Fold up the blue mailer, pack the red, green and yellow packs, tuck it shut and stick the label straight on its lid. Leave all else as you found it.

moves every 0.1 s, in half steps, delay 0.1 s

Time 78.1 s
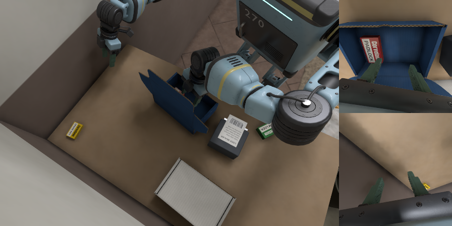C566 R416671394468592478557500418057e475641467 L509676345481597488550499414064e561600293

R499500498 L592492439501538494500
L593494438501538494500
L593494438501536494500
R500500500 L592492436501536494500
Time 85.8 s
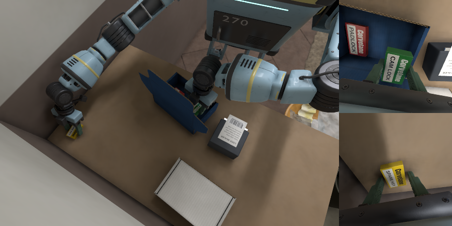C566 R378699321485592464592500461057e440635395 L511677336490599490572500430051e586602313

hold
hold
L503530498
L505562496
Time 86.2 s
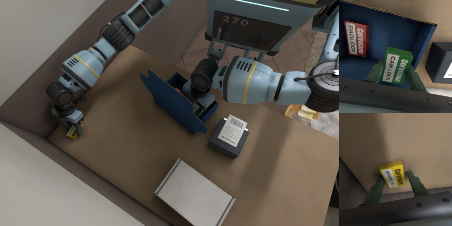C566 R378699321485592464592500461057e440635395 L510679336490599490572500430051e585603314

L503580498
L500578497
L500560500
L501542502
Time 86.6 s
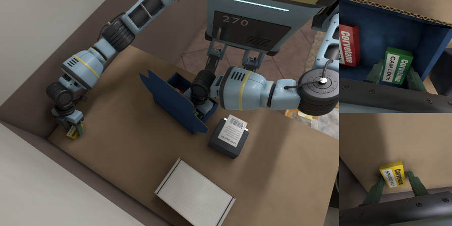C566 R378699321485592464592500461057e440636395 L511694335490599490572500430051e584612315

L500520500
hold
hold
hold
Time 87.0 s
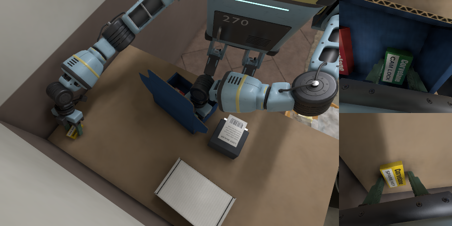C566 R378699321485592464592500461057e440635395 L511699335490599490572500430051e583615316

R500504500500500500495 L500502500500500500510
R500504500 L500496500500500500508
R500504500500500500495 L500466500
R500496500 L499428498
R500470500500500500495 L502410499
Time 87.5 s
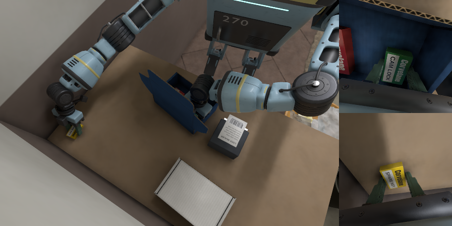C566 R378700321485592464592500461047e440636395 L511697335490599490572500430051e584613315

R504446499 L508412494500498500500
R524436492500500500495 L527430470498496501500
R549444486 L550452443498494504500
R576458475e489512536 L565472427496490505500
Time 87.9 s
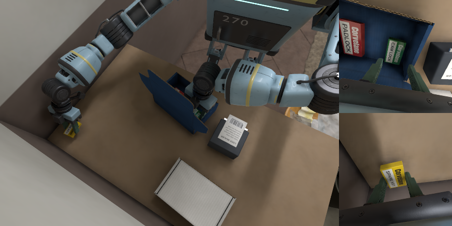C566 R380691321485592464592500461043e437635399 L513679333489599489573500431059e589603312

R592468469 L570480420496488505500e590476470
R599474469 L571484417495488506500e592478476
R599474466 L568480417494486509500
R602476466 L567480415493482510500
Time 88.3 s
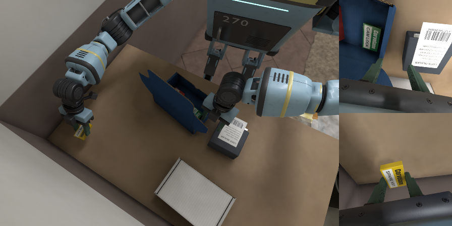C566 R398683315484592464592501461043e436638405 L528674316486598485578502437059e607598306

R593476468 L564476412490478513500
R557484483 L561474412489476516500
R520494493 L560474413489474516500
L560472410489472516500
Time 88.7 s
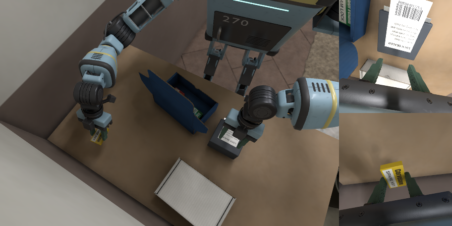C566 R416678309485592465592501461043e438641403 L542669297479595476586506449059e627596304

L560470410488472517500e573492511
L560470410488472517500
L556472418489474516500
L537482445493482510500
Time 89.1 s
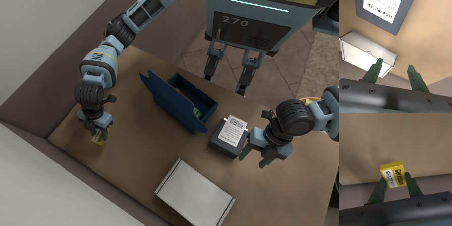C566 R417678309485592465592500461043e438641402 L554663278474590464594514467059e643595306

hold
hold
hold
hold
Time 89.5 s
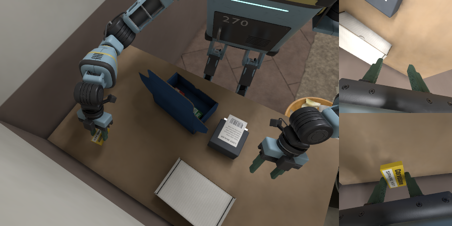C566 R416678309485592464592500461043e438641402 L559660271473587459595517474059e648595307

hold
B498502497
B493506487
B485513472
R502496503498500501500 B476520458
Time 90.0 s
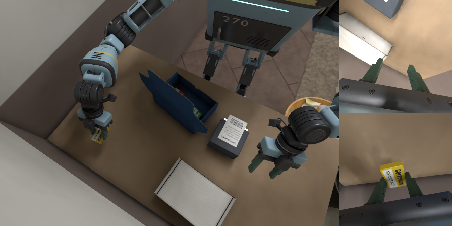C566 R416679311485592465592500460043e440641405 L558661272473587459595517473059e648595307

B469527446
B465532437
B462535431
B460537426
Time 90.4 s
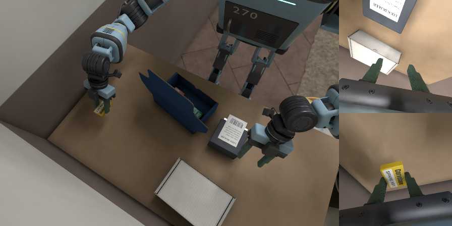C566 R415678344479592467585500447043e453641432 L550660283467587464590517459059e644595304

B460537426
B461536427
B464533433
B468529441
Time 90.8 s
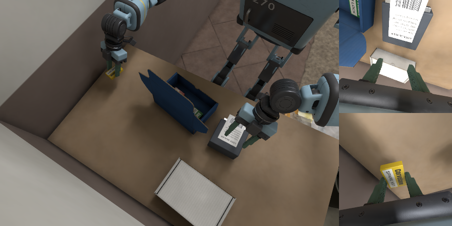C566 R423678389472592472571500429043e479641468 L541660301460587472578517440059e637595300

B474523453
B481517465
B488510479
hold
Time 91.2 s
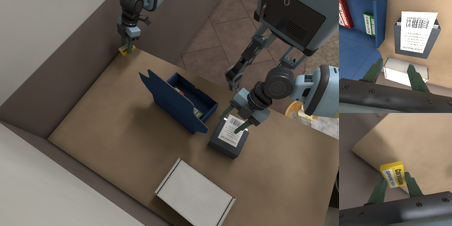C566 R435678418468592477560500420043e501641488 L538660313456587478569517429059e633595298

hold
hold
hold
hold
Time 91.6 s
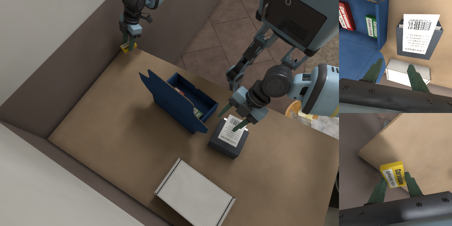C566 R435678420468592477559500419043e503641489 L537661314456587479568517428059e632595298

hold
hold
R531498467500498500500 L500500500500500500495
R562494436500496500500 L500500500
